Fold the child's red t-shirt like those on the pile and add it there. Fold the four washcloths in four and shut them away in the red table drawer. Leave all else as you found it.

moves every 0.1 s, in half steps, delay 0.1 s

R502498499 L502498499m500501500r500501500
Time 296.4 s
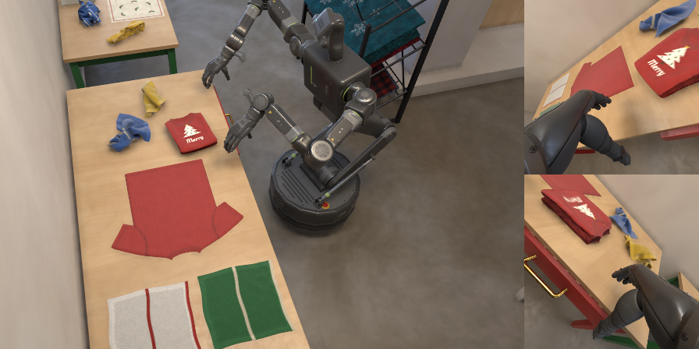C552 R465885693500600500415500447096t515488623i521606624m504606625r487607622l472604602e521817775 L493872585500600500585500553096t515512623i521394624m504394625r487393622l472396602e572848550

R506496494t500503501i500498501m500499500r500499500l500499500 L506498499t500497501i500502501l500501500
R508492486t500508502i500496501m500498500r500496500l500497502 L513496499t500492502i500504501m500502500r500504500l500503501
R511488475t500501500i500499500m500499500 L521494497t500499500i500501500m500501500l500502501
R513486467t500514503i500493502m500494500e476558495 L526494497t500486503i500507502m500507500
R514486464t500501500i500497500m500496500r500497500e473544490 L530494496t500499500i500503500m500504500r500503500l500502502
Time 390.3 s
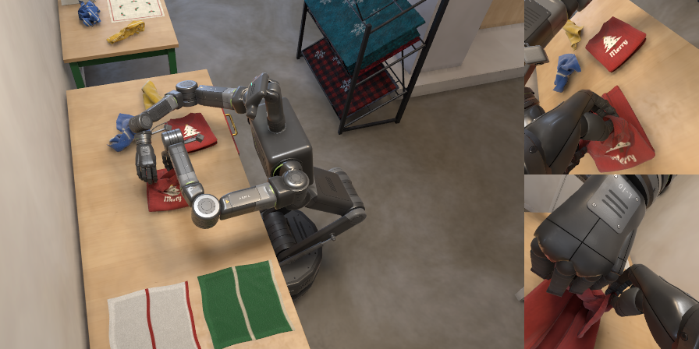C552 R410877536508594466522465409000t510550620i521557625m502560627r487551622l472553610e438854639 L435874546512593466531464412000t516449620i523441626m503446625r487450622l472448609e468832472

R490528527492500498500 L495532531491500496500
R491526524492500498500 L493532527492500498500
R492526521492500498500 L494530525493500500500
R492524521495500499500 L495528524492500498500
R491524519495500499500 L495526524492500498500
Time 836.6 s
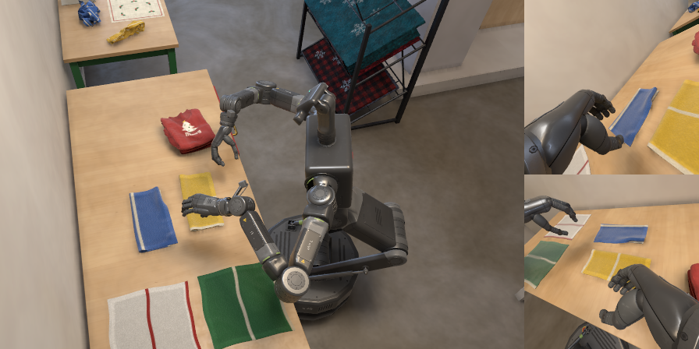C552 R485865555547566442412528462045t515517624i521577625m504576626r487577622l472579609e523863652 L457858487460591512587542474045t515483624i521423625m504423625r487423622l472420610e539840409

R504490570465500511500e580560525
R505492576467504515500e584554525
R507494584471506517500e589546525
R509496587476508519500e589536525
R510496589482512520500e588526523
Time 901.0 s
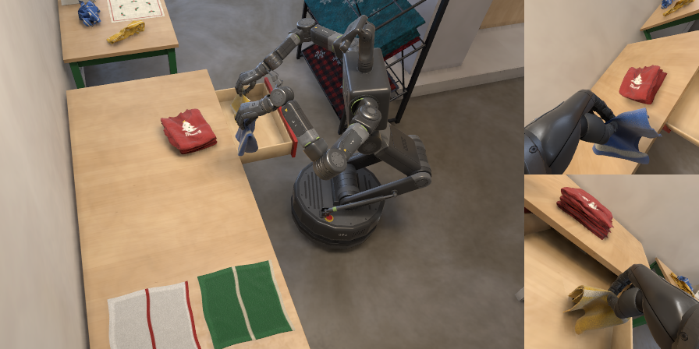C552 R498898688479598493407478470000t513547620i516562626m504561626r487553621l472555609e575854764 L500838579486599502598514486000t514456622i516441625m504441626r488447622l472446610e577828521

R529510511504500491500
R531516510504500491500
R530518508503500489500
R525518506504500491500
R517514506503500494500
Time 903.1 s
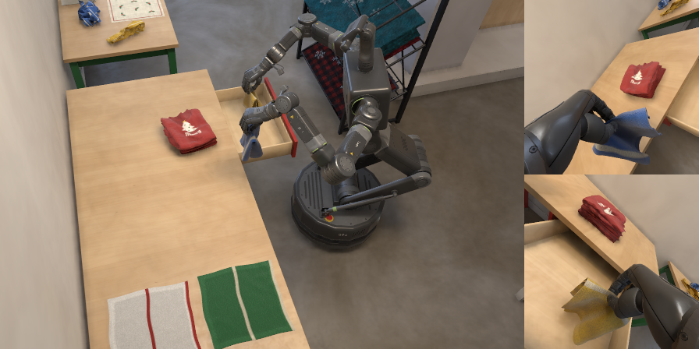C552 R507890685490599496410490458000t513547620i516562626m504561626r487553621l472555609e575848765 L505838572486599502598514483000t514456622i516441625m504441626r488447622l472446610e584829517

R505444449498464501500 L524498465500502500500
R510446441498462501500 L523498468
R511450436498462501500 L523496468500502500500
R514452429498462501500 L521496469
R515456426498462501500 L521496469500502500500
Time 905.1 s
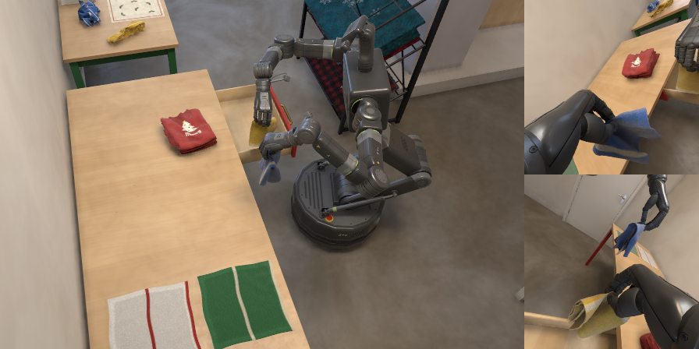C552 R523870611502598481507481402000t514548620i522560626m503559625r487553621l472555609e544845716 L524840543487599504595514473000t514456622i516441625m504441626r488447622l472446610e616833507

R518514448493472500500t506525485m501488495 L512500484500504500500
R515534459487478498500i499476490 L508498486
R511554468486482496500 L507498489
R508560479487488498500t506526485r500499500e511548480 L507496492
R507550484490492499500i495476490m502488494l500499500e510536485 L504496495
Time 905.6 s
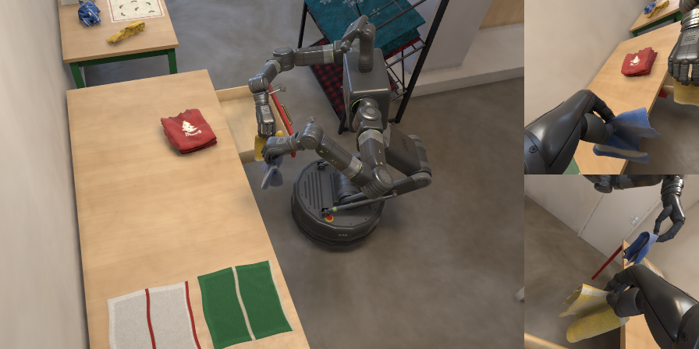C552 R527880599508596473527472408000t516548620i526560626m503558626r487552621l472554609e544856702 L526841538487599504595514470000t514456622i516441625m504441626r488447622l472446610e620834507

R503526494493496500500t504526485 L503496498
R504510500m502488494r500499500
hold
R502498503m501487494l501499500
Rt504526484
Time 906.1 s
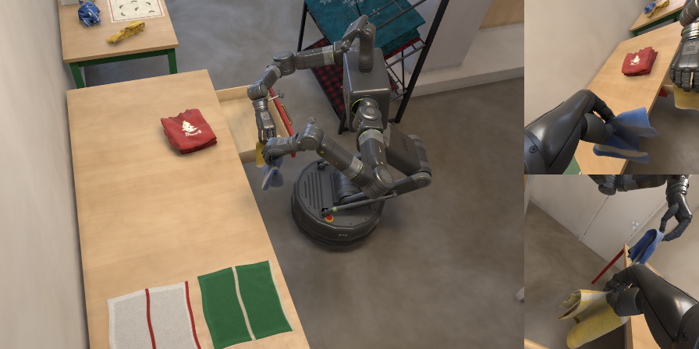C552 R527883597509595470529469409000t516549621i527559626m504558626r487551621l472553609e545859702 L527841538487599505595514471000t514456622i516441625m504441626r488447622l472446610e620833507

hold
Ri493476489r500499500
hold
hold
hold
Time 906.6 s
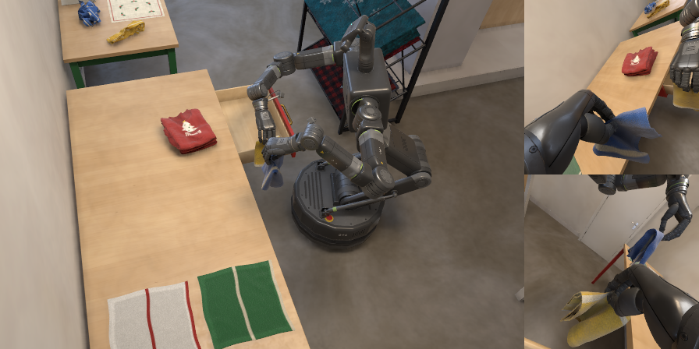C552 R527883598509595470529469409000t514549620i522560627m502557625r487550621l473552609e545859702 L527841538487599504595514471000t514456622i516441625m504441626r488447622l472446610e620833507

Ri498474489
hold
hold
hold
hold
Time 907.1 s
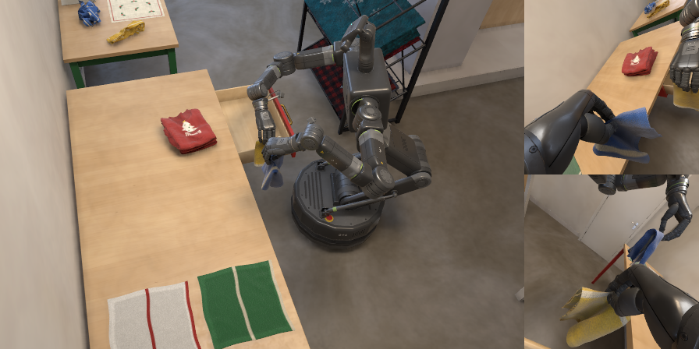C552 R527883598509595470529469409000t514549620i521560627m502557625r487550621l473552609e545859702 L527841538487599504595514471000t514456622i516441625m504441626r488447622l472446610e620833507

hold
Rt506526484
hold
hold
hold
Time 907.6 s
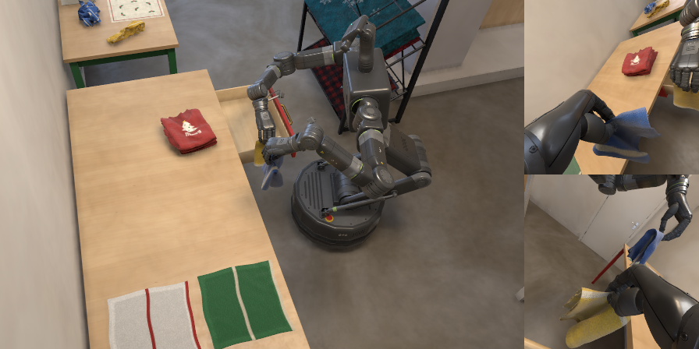C552 R527883598509595470529469409000t514549620i521560627m502557625r487550621l473552609e545859702 L527841538487599504595514471000t514456622i516441625m504441626r488447622l472446610e620833507

hold
hold
hold
hold
hold
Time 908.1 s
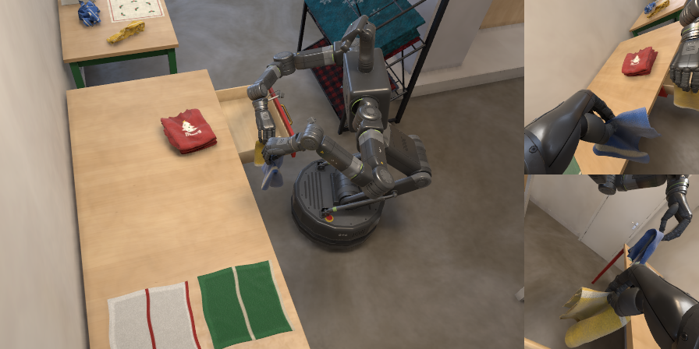C552 R527883598509595470529469409000t514549620i521560627m502557625r487550621l473552609e545859702 L527841538487599504595514471000t514456622i516441625m504441626r488447622l472446610e620833507

hold
hold
hold
hold
hold
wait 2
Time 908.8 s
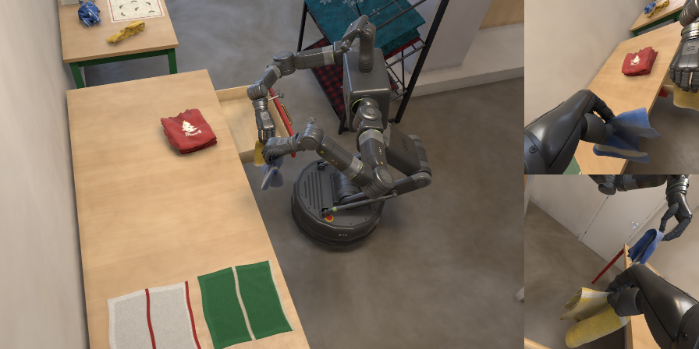C552 R527883598509595470529469409000t514549620i521560627m502557625r487550621l473552609e545859702 L527841538487599504595514471000t514456622i516441625m504441626r488447622l472446610e620833507

hold
R500504507
R498512513
R495524524499500498500
R492530530496500498500
R491532536
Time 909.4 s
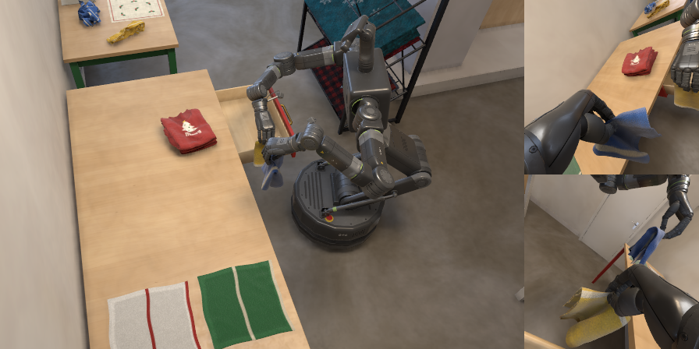C552 R527886599509595470529469410000t514549620i521560627m502557625r487550621l473552609e546861703 L527841538487599505595514471000t514456622i516441625m504441626r488447622l472446610e620833507

R492528537496500500500
R490524538495500499500
R491524540495500499500
R489522541494500497500
R488518544492500498500
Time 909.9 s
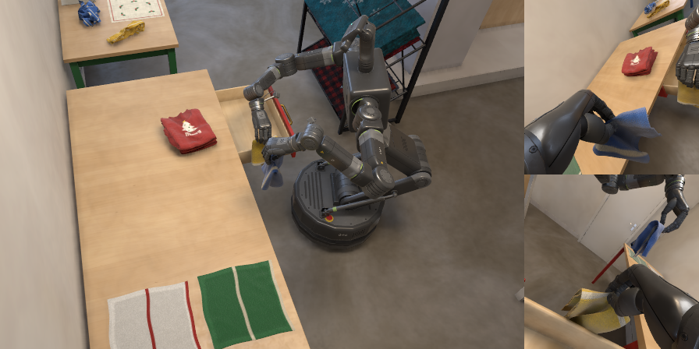C552 R524893608511593466528464411000t514549620i521560627m502557625r487550621l473552609e549867710 L527841538487599504595514471000t514456622i516441625m504441626r488447622l472446610e620833507

R487518545492500498500
R487518545495500499500e510512529
R488520544496500498500
R487520542497500499500
R489520541497500499500
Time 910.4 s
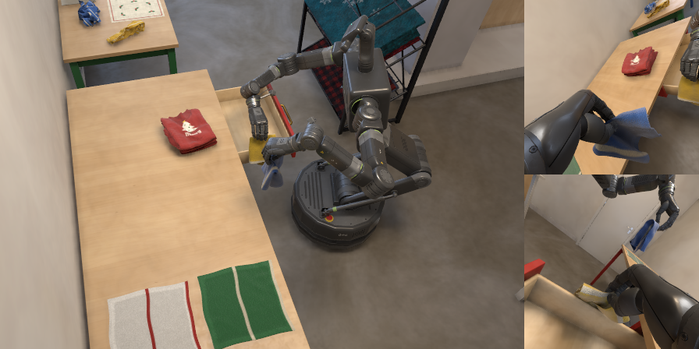C552 R520899619513591461527459413000t514549620i520560627m502557626r487550621l473552609e553873719 L527841538487599504595514471000t514456622i516441625m504441626r488447622l472446610e620834507

R488520544497500499500
R488520544
R488520544497500499500
R489522541
R489522541
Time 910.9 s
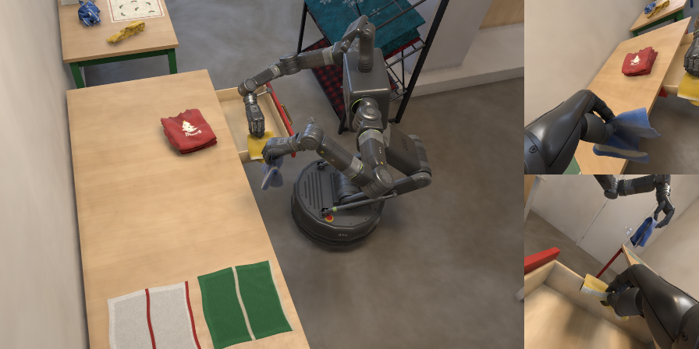C552 R517904629513590459527457414000t514549620i520560627m502557626r487550621l473552609e556876724 L527841538487599504595514471000t514456622i516441625m504441626r488447622l472446610e620834507

R490524538
R490524538
R490526538e506502510
R490526538e506500510
R490526538e505502509
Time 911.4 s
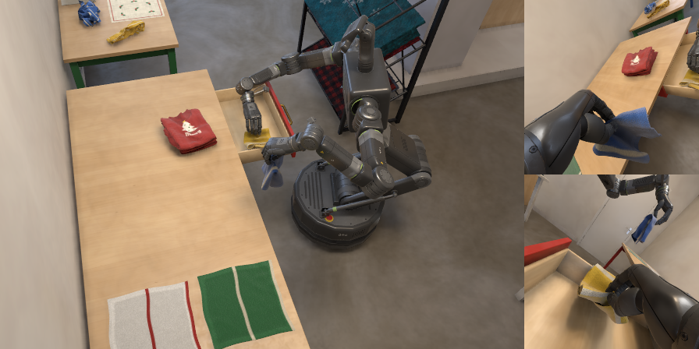C552 R515910638513590458527456414000t514549620i520560627m502557626r487550621l473552609e558877726 L527841538487599505595514471000t514456622i516441625m504441626r488447622l472446610e620834507

R490526538e506506506
R490528538e506506506
R490526538e505504504
R489526537e504504502
R491524536e503504501
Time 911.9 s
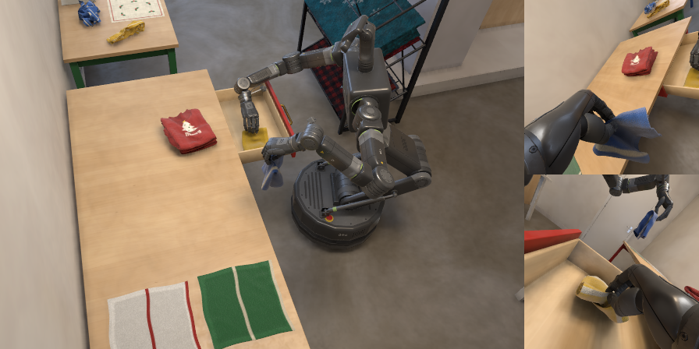C552 R512917647513590458527456414000t514549620i520560627m502557626r487550621l473552609e559878728 L527841538487599504595514471000t514456622i516441625m504441626r488447622l472446610e620833507

R492522530e503504501
R495516524e500502500
hold
R500502507
R501498502
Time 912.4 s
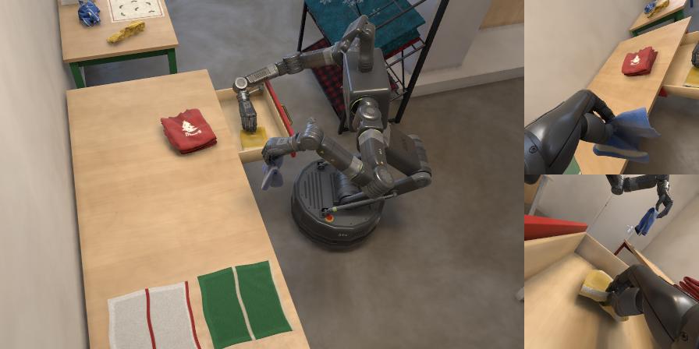C552 R510922653513590458527456414000t514549620i520560627m502557626r487550621l473552609e560879729 L527841538487599504595514471000t514456622i516441625m504441626r488447622l472446610e620834507

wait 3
R501498502t506526485
R501500502t504518491i499479492m503491496r500502500l499502500
Rt502500500i500491496m502498498r500507500l500505500
R502500503t501488503i500496498m502500499r500508500l499507500
R500500504t501481504i500502498m501505499r500509500l500508500
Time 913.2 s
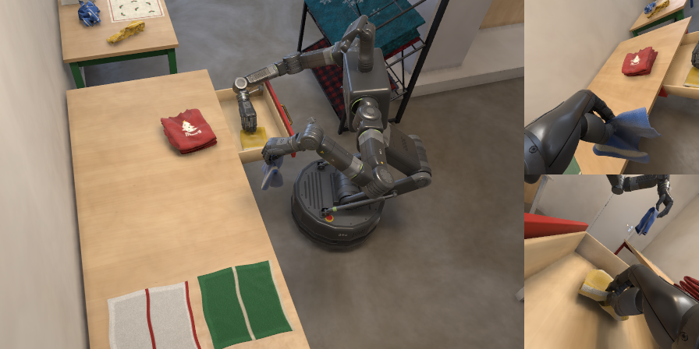C552 R509923653513590459527457414000t515549621i521561627m503558626r487554621l472555609e560879729 L527841538487599504595514471000t514456622i516441625m504441626r488447622l472446610e620834507

R501500506i499498499m501501500r500504500l500505500
R501498506t500483502i500504499m501508500r500507500l500508500
R500496507t500496500i500502499m501505500r500504500l500504500
R500494507t500495500i500508499m501512500r500508500l500508500
R498492508t500501500i500504500m501508501r500503500l500503500
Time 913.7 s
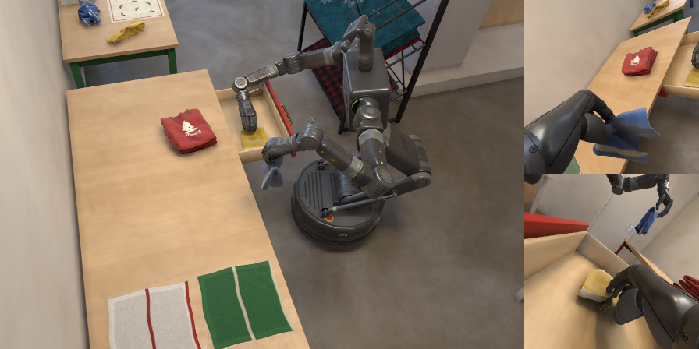C552 R509923654513590459527457414023t515527625i521566625m504565624r487565621l472566609e560879729 L527841538487599504595514471000t514456622i516441625m504441626r488447622l472446610e620834507

R499492510t500495500i499508499m501512501r500507500l500508500
R497490511t500497500i499504499m500508501r500504500l500504500
R498480513503500501500t500495499i499506499m500510500r500506500l500506500
R496468516505500501500t500496500
R496454521509500504500t500496500i499503500m500506500r500504500l500504500
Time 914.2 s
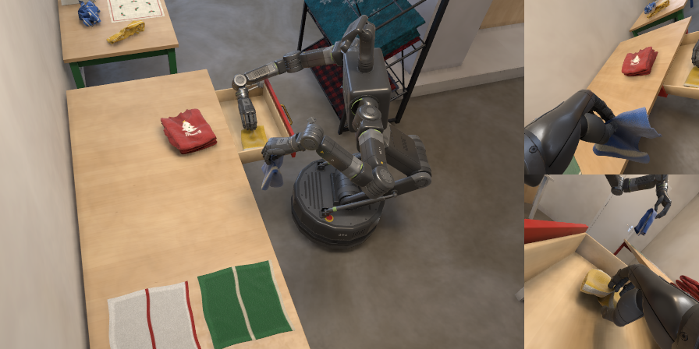C552 R508919657513591460527458413041t515522624i521577624m505578625r487573621l472575609e560877731 L527841538487599504595514471000t514456622i516441625m504441626r488447622l472446610e620834507

R495444524509502504500t500497500
R495440524509506504500m500501501
R494440525510514501500t500498500i500500501m500499501r500501500l500502500e501466537
R493440523510518501500i500499501m500498500e502464538
R490436522510520501500t500502500i500501501m500501500r500499500l500499500
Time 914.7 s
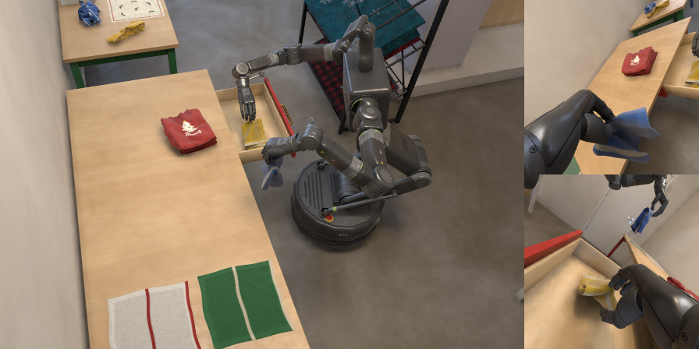C552 R506906663508594468521467408046t515518624i520578625m504580626r487576621l472578609e560869739 L527841538487599505595514471000t514456622i516441625m504441626r488447622l472446610e620834507

R490434522510518501500t500507499i500498500m500499499
R487432521508518502500t500498500i501499500m500497500r500502500l501501500
R487430521508520502500
R487432521508518502500
R491454517507512500500l500501500
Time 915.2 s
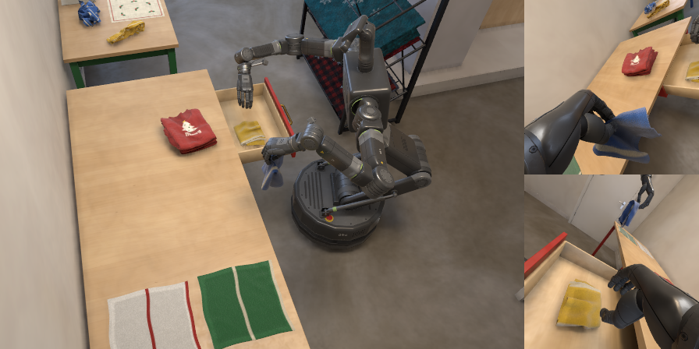C552 R503891668502596474508474404044t515518624i521577625m504577625r487577621l473579609e560863745 L527841538487599505595514471000t514456622i516441625m504441626r488447622l472446610e620834507

R497478506
hold
hold
hold
R503512501498496501500
R503526501498494501500t500499500i500501500m500501500r500501500l500501500
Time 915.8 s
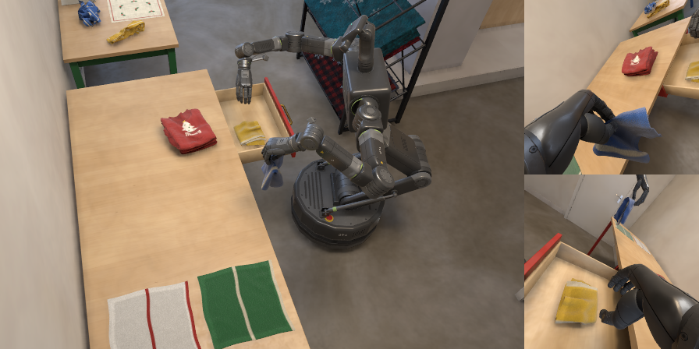C552 R502887669502597476504476403045t515517624i521577625m504577625r487577621l473579610e560859746 L527841538487599504595514471000t514456622i516441625m504441626r488447622l472446610e620834507

R502544499498490501500e498516489
R502552499497486499500t500498500i500502500m500502500r500502500l500502500e497518483
R503558498497484499500e495522480
R503556498497486499500t500498500i500502500m500502500r500502500l500502500e496524477
R502554499496486500500
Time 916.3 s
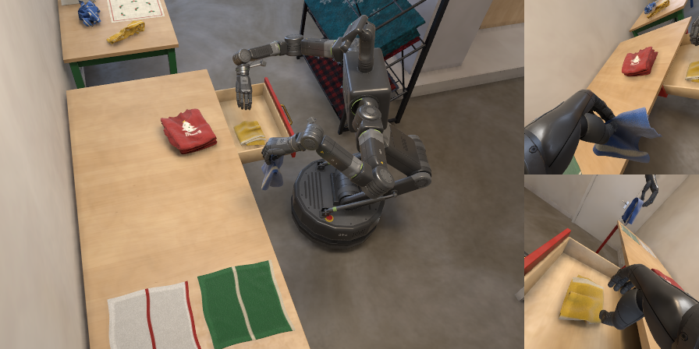C552 R502899668504597474514474404049t515515624i521579625m504579625r487579621l473581610e559865742 L527841538487599504595514471000t514456622i516441625m504441626r488447622l472446610e620834507

R502550499496484500500t500498500i500502500m500502500r500502500l500502500
R502548499496484500500
R502544499497486499500
R501542502497488499500
R501540502500490500500
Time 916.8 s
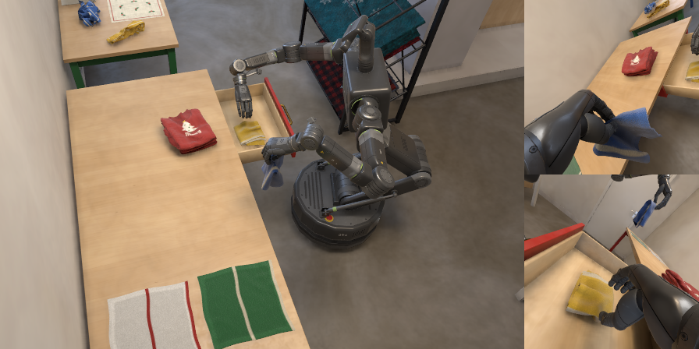C552 R502911668508596472525471408052t515513624i521581625m504581625r487581621l472583610e558869736 L527841538487599504595514471000t514456622i516441625m504441626r488447622l472446610e620834507

R502538503
R501534502
R501532502
R501530502
R503524501
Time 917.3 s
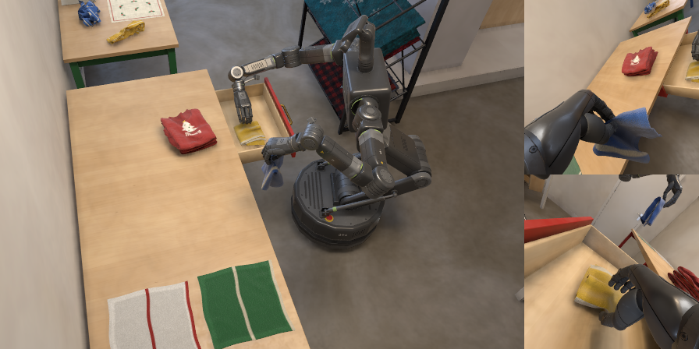C552 R502921668509596472529471409053t515513624i521581625m504581625r487581621l473583610e557873731 L527841538487599504595514471000t514456622i516441625m504441626r488447622l472446610e620834507

R501516502
hold
R501500502
hold
hold
R502498499497500499500t501503500i500499500m500499500r500498500l500498500
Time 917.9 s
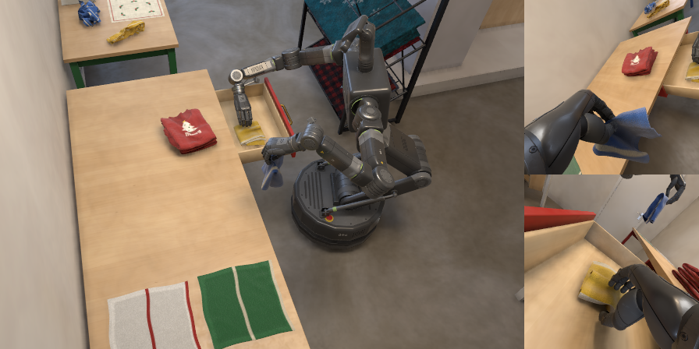C552 R502924668509596472529471409053t515513624i521581625m504581625r487581621l473583610e557874731 L527841538487599504595514471000t514456622i516441625m504441626r488447622l472446610e620834507

R502500496t501510499i499495499m500497499r500495500l500495500
R504500495496500500500t500504500i500495500m500495500l500497500
R504500495496500500500t500509499i500495500m500497500r500495500l500495500
Rt500500501i500499501r500499500l500500499
R502500496496500498500t500502500i500496500m500495500r500495500l500497500
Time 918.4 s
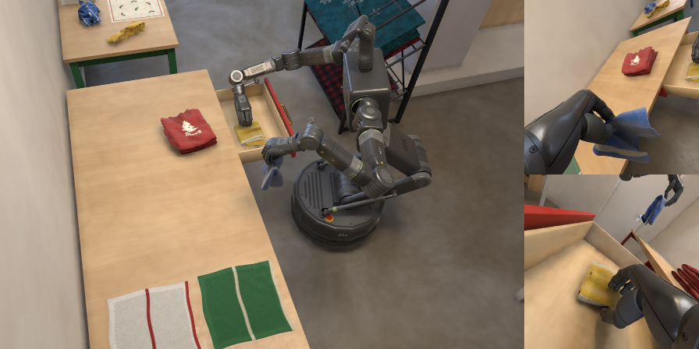C552 R503924666509595470529468410040t515521624i521575625m504577625r487575621l472578610e558875730 L527841538487599504595514471000t514456622i516441625m504441626r488447622l472446610e620834507

R502500496t500501500i500495500l500496500
R504500495496500498500t500504500i500494500m500495500r500495500l500495500
R504498495496500500500i500495500m500495500r500496500l500495500
R503498498496500500500t500503500i500495500m500495500r500496500l500495500
R502498499t500503500i500496500m500495500r500496500l500495500
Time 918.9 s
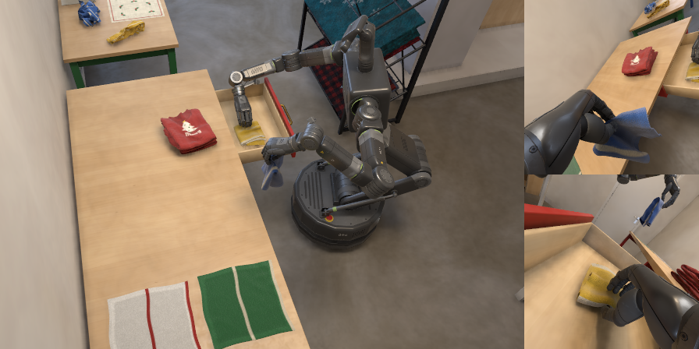C552 R503925665510594467528465411030t515524624i521568625m504570625r487569621l472572609e558876729 L527841538487599504595514471000t514456622i516441625m504441626r488447622l472446610e620834507

R502498499497500499500t500504500i500495500m500495500r500496500l500495500
R503500498496500498500m500495500r500496500l500495500
R502500499t500504500i500495500m500495500r500496500l500495500
R502500499497500499500t500504500m499495500r500496500l500496500
R502498499496500500500t500504500i500495500m499495500r500496500l500495500
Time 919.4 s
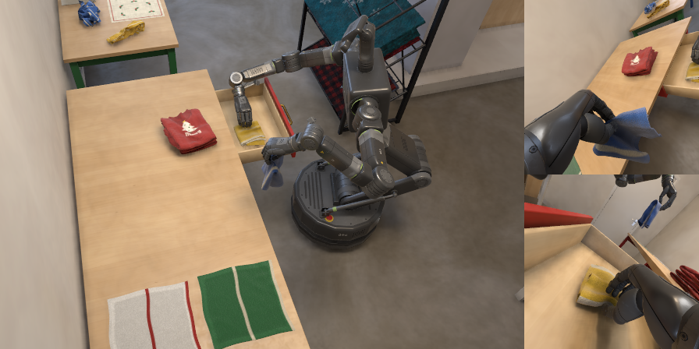C552 R503925664511593465528463411019t515529624i521562625m505563625r487564621l472565609e558876728 L527841538487599504595514471000t514456622i516441625m504441626r488447622l472446610e620834507

Rt500504500i500496500m500496500r500496500
R503498501495500499500t499504500i500494500m500495500r500496500l500494500
Rt499504500i500494500m500495500r500496500l500494500
Rt500505500i500494500m500495500r500495500l500494500
Rt500505500i500493499m500494500r500495500l501494500
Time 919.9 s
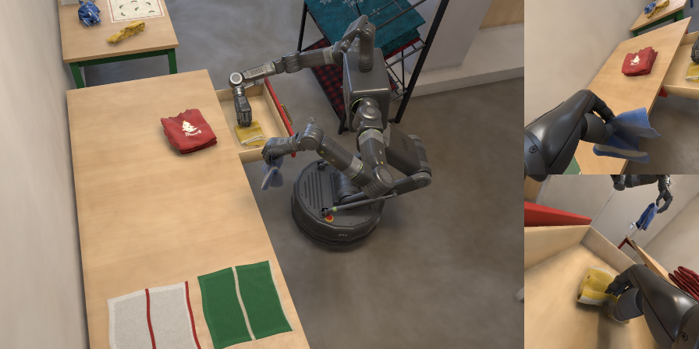C552 R503925664512592462528460413006t515534625i521555626m504555626r487557621l472556609e558877728 L527841538487599504595514471000t514456622i516441625m504441626r488447622l472446610e620834507

Rt500507499i500493498m500494499r500495500l501494500
Rt500503499i500493498m500493499r500495500
Rt501515495i499491497m501495497r500494500
Rt503530488i498484493m501492495
Rt505543479i497478489m501489493
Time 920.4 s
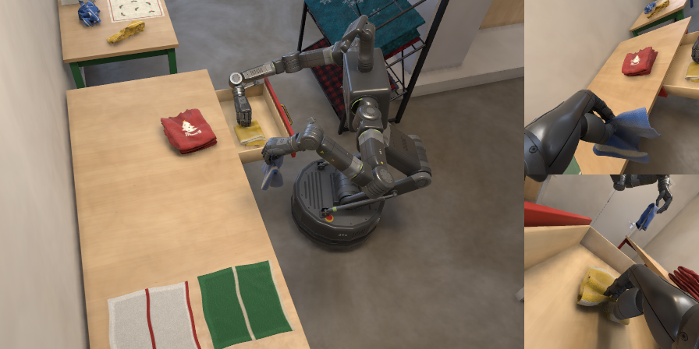C552 R503925664512592462528460413003t515533625i522551626m503551626r487550622l473550609e558877728 L527841538487599504595514471000t514456622i516441625m504441626r488447622l472446610e620834507

Rt505543477i495478489
Ri493480490m502487493
Rt508542478i496477489
hold
R503494501e498492504
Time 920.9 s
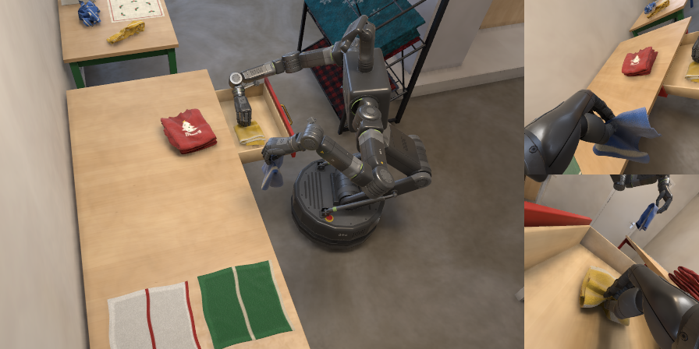C552 R503925664512592462528460413000t513536625i521550626m503552626r487547622l473549609e558877728 L527841538487599504595514471000t514456622i516441625m504441626r488447622l472446610e620834507

R503486498503500501500
R503474494505500501500
R506464490509500504500
R506458487512500505500
R506456487512500505500
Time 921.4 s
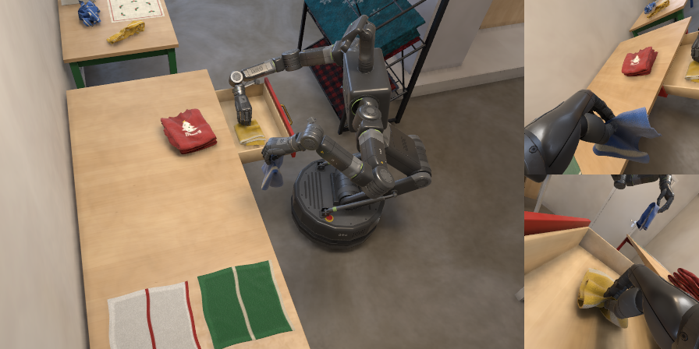C552 R504921663511593465528463411000t513536625i521550626m503552626r487547621l473549609e558874730 L527841538487599504595514471000t514456622i516441625m504441626r488447622l472446610e620833507

R505456485512500505500
R505456485515500505500
R509456483516500504500
R508456482517500506500
R507456484517500506500e484464500
